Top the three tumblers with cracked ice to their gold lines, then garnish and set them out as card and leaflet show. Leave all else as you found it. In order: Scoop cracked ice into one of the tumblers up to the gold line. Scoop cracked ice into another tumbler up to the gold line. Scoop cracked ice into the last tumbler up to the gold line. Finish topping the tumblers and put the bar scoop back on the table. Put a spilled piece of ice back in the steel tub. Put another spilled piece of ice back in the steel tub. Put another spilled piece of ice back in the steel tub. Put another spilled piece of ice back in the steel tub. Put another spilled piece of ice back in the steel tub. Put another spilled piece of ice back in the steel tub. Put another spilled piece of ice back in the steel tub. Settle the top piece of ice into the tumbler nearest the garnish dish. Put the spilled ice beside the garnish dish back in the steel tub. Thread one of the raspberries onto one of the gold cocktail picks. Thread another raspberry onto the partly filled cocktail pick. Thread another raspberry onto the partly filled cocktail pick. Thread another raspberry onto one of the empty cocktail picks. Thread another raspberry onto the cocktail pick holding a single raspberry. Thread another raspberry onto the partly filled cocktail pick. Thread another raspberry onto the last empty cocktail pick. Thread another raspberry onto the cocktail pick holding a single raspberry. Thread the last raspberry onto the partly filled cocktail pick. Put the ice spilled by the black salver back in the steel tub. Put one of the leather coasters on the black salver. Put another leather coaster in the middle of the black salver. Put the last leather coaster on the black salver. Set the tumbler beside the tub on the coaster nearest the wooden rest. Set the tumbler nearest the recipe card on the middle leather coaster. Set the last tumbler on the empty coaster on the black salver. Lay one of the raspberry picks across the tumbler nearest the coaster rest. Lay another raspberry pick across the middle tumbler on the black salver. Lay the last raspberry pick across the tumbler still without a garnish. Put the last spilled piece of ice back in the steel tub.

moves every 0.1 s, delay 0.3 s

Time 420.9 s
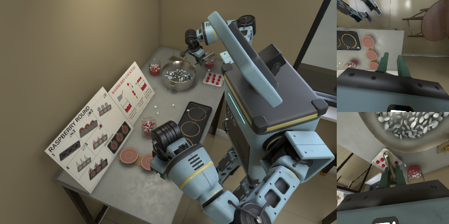C547 R553743581536593510443514581015e605669564 L499699359500600500445500416025e549663303

hold
hold
hold
hold
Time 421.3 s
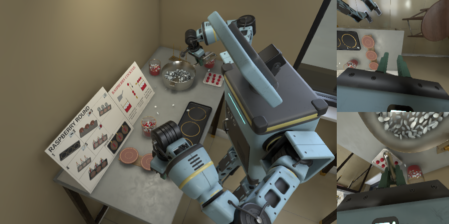C547 R553743581536593510443514581015e605669564 L499699359500600500445500416025e549663303

hold
R499499497501503500500
R497499494501506499500
R495499489501510498500
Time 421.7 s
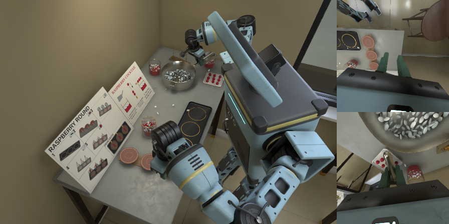C547 R553743581536593510443514581015e605669564 L499699359500600500445500416025e549663303

R493498484501515497500
R491498481501517497500
R491498481501518497500e489506504
R491498481501518497500e489507504
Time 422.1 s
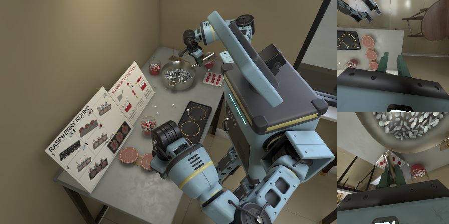C547 R551743577538592506454513588015e604669565 L499699359500600500445500416025e549663303

R491497480500518497500
R490497480500518497500
R490498481500518497500
R490498480500518497500
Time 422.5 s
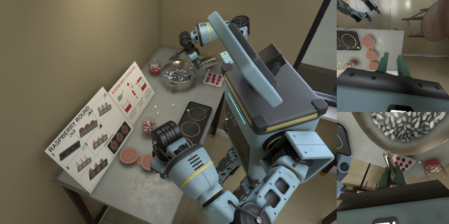C547 R547742568542591496481513597015e598671567 L499698359500600500445500416025e549663303

R490498480500518496500
R490498480500518496500e492505502
R490497481500519497500e495506501
R490497480499518497500
